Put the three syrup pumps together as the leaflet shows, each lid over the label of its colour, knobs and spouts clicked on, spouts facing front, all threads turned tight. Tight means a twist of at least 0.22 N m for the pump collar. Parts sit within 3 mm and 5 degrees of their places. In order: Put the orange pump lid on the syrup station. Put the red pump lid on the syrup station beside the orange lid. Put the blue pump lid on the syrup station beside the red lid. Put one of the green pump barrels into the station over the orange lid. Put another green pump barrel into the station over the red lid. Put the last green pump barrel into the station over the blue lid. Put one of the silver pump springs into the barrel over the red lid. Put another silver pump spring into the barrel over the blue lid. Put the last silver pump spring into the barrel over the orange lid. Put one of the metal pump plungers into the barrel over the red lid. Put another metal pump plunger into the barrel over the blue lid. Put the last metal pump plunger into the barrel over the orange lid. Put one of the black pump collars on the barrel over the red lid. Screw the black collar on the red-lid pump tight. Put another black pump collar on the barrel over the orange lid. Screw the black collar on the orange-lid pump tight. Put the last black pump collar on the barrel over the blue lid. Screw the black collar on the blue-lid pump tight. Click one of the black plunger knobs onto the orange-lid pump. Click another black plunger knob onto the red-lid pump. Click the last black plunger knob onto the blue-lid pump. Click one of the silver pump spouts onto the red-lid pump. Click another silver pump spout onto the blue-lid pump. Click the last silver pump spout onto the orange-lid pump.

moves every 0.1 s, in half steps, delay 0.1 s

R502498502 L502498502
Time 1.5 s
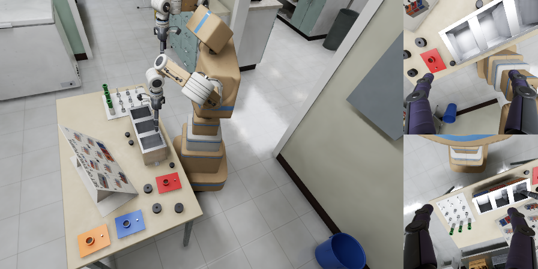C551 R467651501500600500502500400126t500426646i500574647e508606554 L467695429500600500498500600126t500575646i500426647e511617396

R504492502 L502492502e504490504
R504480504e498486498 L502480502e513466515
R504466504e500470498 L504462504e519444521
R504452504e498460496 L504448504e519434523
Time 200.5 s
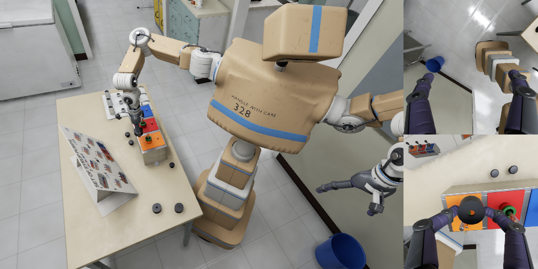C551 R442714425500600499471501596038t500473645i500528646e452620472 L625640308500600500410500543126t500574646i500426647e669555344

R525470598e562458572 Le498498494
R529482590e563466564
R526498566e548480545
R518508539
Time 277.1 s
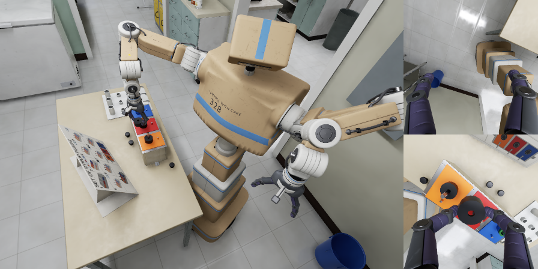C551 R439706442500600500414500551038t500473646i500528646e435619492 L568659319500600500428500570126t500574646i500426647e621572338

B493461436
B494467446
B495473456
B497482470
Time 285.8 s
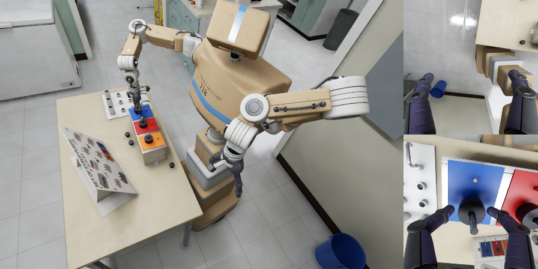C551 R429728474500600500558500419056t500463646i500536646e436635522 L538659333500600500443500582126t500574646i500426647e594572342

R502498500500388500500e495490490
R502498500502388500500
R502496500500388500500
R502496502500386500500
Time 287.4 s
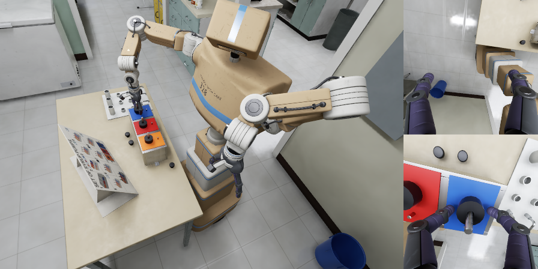C551 R429728475500600500427500568052t500465646i500534646e435629519 L538659333500600500443500582126t500574646i500426647e594572342

R502496500500432500500t500505500i500495500
R502496500500480500500t500505500i500495500
R502498502500542500500t500502500
R502500502500588500500i500499500
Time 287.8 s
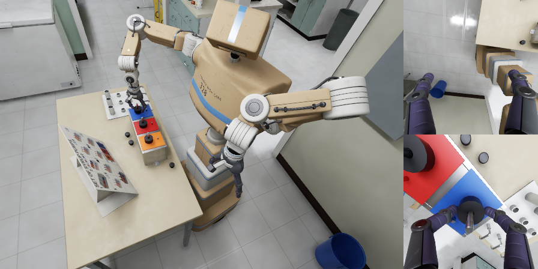C551 R429728474500600500407500536043t500470646i500530646e435628519 L538659333500600500443500582126t500574646i500426647e594572342

R502500502500608500500t500511497i500485496
R502498500500614500500t500521493i500472490
R502498500500612502500t500527490i500463484e500504500
R502498500500612502500
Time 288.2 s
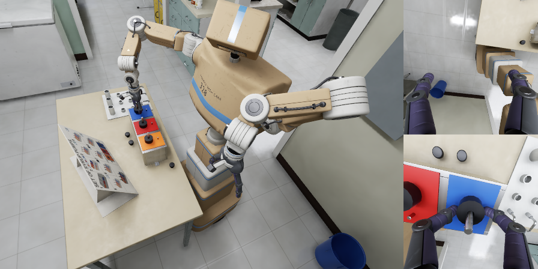C551 R430728475500600500452500588040t500472646i500528646e435631520 L538659333500600500443500582126t500574646i500426647e594572342

R502496500500614500500t500527490i500463484
R502496500500614500500
R502498502500614500500
R502498502500614502500e498502500
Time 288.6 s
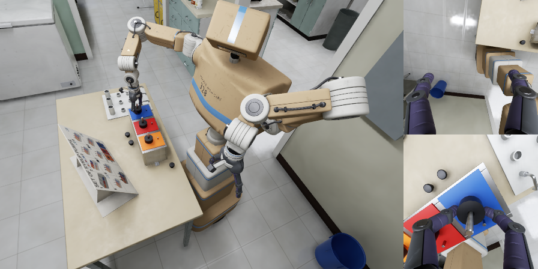C551 R430728474500600500531500595038t500472646i500527646e435632520 L538659333500600500443500582126t500574646i500426647e594572342

R502498502500614500500
R502498502500612500500
R502498502500614500500
R502498502500612500500
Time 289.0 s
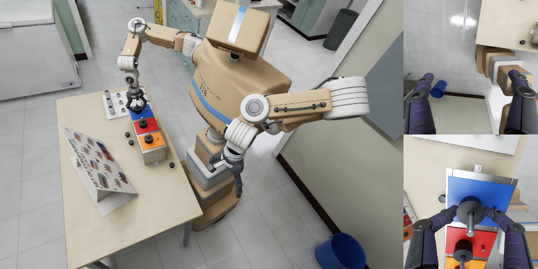C551 R429728474500600500594500533038t500472646i500527646e436634521 L538659333500600500443500582126t500574646i500426647e594572342

R502498502500612500500e498504496
R502498502500616500500
R502498502500616500500
R502498502500614500500
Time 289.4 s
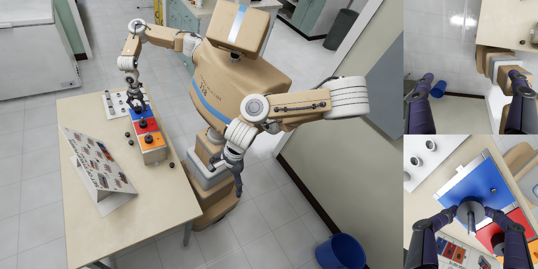C551 R429729474500600500588500453038t500473646i500528646e436635521 L538659333500600500443500582126t500574646i500426647e594572342

R502496502500612500500
R502496500500614500500e498502496
R504498500500612500500
R504498500500612500500
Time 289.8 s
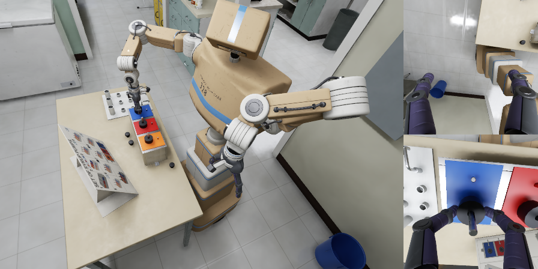C551 R429729474500600500527500404038t500473646i500528646e436636522 L538659333500600500443500582126t500574646i500426647e594572342

R502496500500614500500
R502496500500614500500e498500496
R502496500500614500500
R504496500500612500500
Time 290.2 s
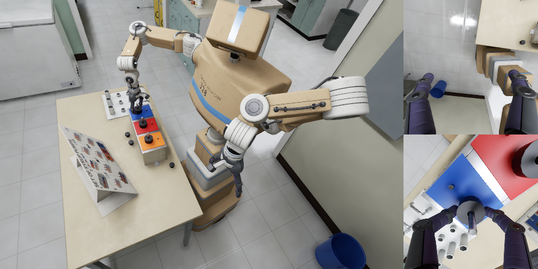C551 R429729474500600500448500414038t500473646i500528646e436637522 L538659333500600500443500582126t500574646i500426647e594572342

R504498500500614500500
R502498500500604502500
R502496500500568500500
hold
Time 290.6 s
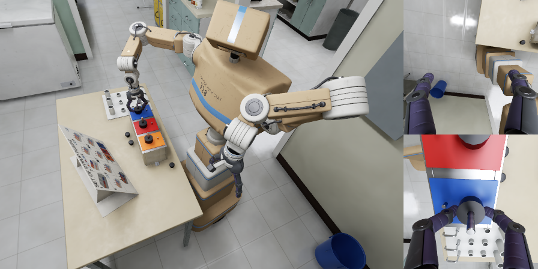C551 R429729475500600500404500474038t500473646i500528646e436639522 L538659333500600500443500582126t500574646i500426647e594572342

hold
hold
Rt500514496i500480494
R502496500500492502500t500499500i500499500
